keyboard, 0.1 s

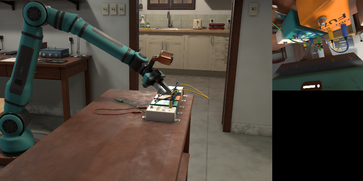R 144 362 1310, 59 53 -61, 72 0 70, 31. Camera 452, 0 26 96, 100 0 0

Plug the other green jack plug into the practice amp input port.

> a3 r1 w2 i2 e3 j1 z3
